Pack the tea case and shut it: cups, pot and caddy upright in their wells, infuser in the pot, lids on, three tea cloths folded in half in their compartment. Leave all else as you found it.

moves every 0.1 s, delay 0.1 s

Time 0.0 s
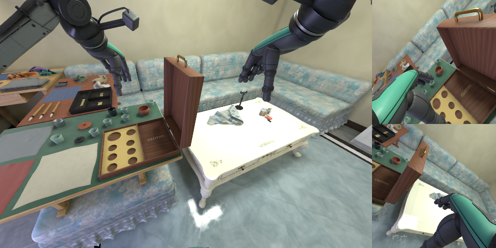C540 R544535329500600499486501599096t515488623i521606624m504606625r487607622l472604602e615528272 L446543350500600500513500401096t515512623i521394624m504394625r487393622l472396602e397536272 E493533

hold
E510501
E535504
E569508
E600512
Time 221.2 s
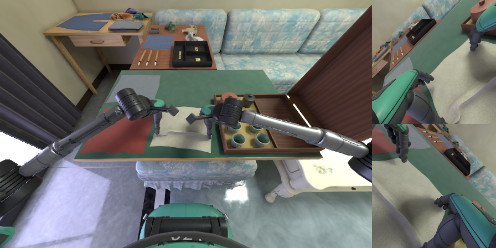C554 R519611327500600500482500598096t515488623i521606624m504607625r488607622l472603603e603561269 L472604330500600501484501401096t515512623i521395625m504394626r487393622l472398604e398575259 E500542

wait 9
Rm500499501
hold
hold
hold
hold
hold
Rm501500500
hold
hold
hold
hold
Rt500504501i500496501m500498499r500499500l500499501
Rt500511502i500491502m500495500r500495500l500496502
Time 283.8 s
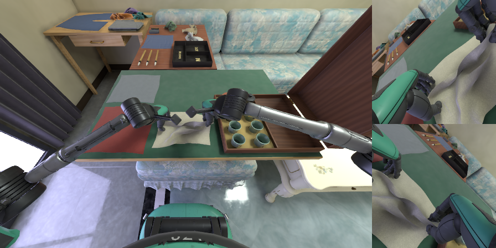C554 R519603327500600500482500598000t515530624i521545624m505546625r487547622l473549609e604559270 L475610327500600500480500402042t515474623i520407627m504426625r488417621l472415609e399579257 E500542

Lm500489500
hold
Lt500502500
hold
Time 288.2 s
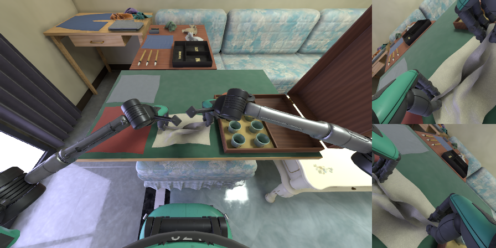C554 R519603327500600500482500598000t515530624i521545624m505546625r487547622l473549609e604559270 L475610327500600502480502402002t516468625i522449626m504451627r488452622l472409609e399579256 E500542

Lt500486496i499505498
Li499506498m500505498
hold
hold
R500495500 L499497499t501483495i499509497m501505497l501501500
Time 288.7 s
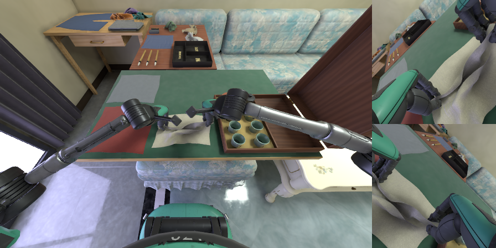C554 R519603327500600500482500598000t515530624i521545624m505546625r487547622l473549609e604559270 L475610327500600502480502402000t515467625i522451625m503452627r488453622l472409609e399579256 E500542

R500490500 L499493499t501481494m501506497
R500487500 L499491500i498509496
R500487500 L499490500l500501500
R500487500 L499490500m501505497l500502501
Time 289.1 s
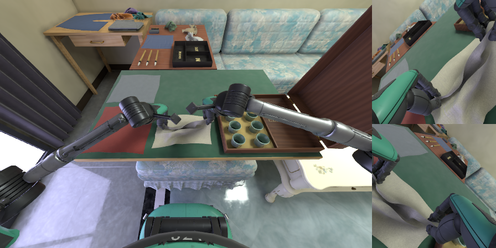C554 R519599327500600500482500598000t515530624i521545624m505546625r487547622l473549609e604558271 L474608327500600502480502402000t515466625i521451625m503452626r488453622l473411609e399578257 E500542

R500486500 L500490500
R500486500 L500489500
R500487500 L500488500l500499500
R500487500 L500484500l500498499
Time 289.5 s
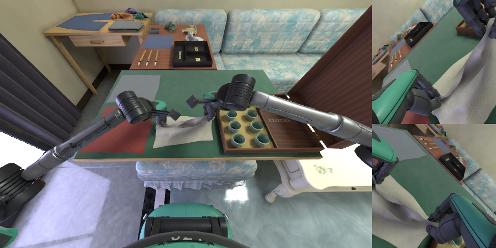C554 R519594327500600500482500598000t515530624i521545624m505546625r487547622l473549609e604556272 L474603327500600502480502402000t514466625i521451625m504452626r488453622l472412610e399577258 E500542

R500486500 L499481500500499500500
R501486500 L499479500
R500487500 L499479499499499500500e500492509
R500487500 L499479500
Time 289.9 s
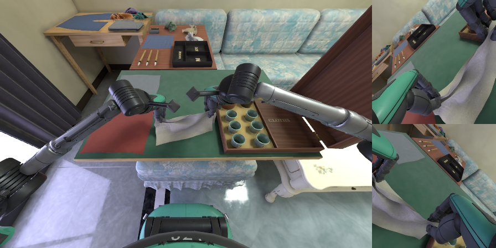C554 R519588327500600500482500598000t515530624i521545624m505546625r487547622l473549609e604554273 L474595327500600501481502402000t514466625i520452625m504452626r488454622l473413610e400576261 E500542

R500487500 L499479500
R501487500 L500479500
R500487500 L499479500499499500500
R500487500 L499479500
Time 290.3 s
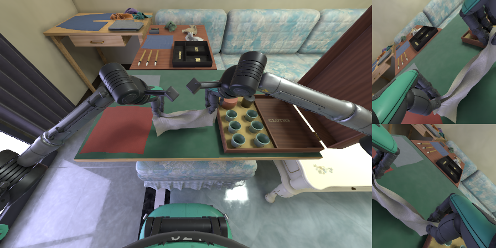C554 R519583327500600500482500598000t515530624i521545624m505546625r487547622l473549609e604552274 L474587327500600501482501402000t514466625i520452625m504452626r488454622l473413610e400573264 E500542

R500487500 L499480500
R500488500 L500482499500499500500
R500489500 L499485499
R500493500 L500491500
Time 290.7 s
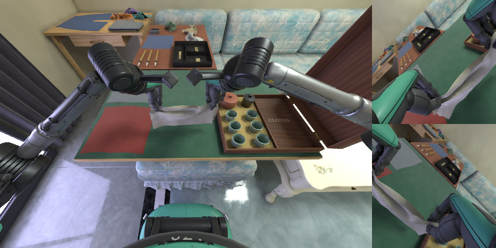C554 R519578328500600500482500598000t515530624i521545624m505546625r487547622l473549609e603550275 L474578327500600500484500401000t514466625i520452625m504452626r488454622l473413610e402571268 E500542

L500497500
hold
hold
hold
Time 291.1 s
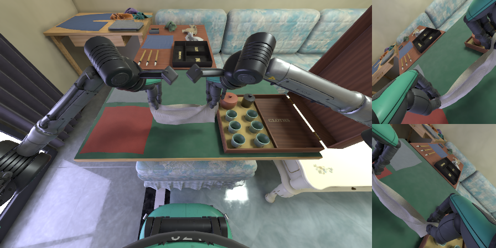C554 R519576328500600500482500598000t515530624i521545624m505546625r487547622l473549609e603549275 L473577327500600500484500401000t514466625i520452625m504452626r488454622l473413610e402570269 E500542

hold
hold
hold
hold
